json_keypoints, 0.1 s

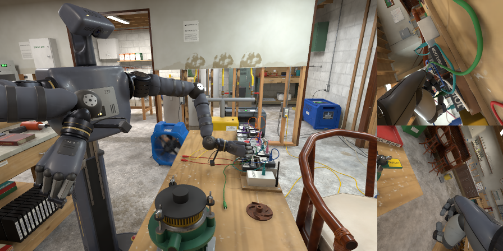R 396 -290 252, -23 -26 -94, 75 -66 0, 7, tips 18 31 107, 18 64 108, 7 43 74, -10 40 66, -21 39 60. L 521 531 78, 38 89 -25, -92 38 -3, 3, tips 17 -34 106, 18 -60 107, 7 -44 70, -10 -41 62, -21 -39 56. Base. Camera 849 -432 532, -57 77 -30, 81 59 -3
{"right": {"points": [423.5, -258.8, 364.7, 386.2, -280.6, 251.9, 406.7, -298.6, 251.9], "thumb": [17.8, 31.1, 106.5], "index": [17.7, 63.5, 107.7], "middle": [6.6, 43.2, 74.4], "ring": [-9.8, 40.1, 65.9], "little": [-21.3, 38.8, 59.8]}, "left": {"points": [475.8, 423.9, 108.8, 510.7, 535.1, 78.0, 531.7, 526.4, 78.8], "thumb": [17.3, -34.0, 106.0], "index": [18.2, -59.7, 107.2], "middle": [6.8, -43.8, 69.5], "ring": [-9.8, -41.0, 61.9], "little": [-21.2, -39.2, 56.3]}, "base": [0.0, 0.0, 0.000]}

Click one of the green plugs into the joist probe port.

{"right": {"points": [422.7, -259.6, 364.7, 385.5, -281.3, 251.9, 406.0, -299.3, 251.9], "thumb": [17.8, 30.3, 106.5], "index": [17.4, 63.8, 107.7], "middle": [6.6, 43.3, 74.6], "ring": [-9.8, 40.0, 65.7], "little": [-20.6, 38.9, 59.2]}, "left": {"points": [468.3, 406.9, 144.0, 497.9, 519.2, 110.4, 525.3, 508.4, 111.4], "thumb": [17.2, -29.8, 107.5], "index": [17.3, -64.6, 107.6], "middle": [6.3, -43.7, 71.5], "ring": [-9.8, -40.9, 63.5], "little": [-21.2, -39.4, 58.6]}}
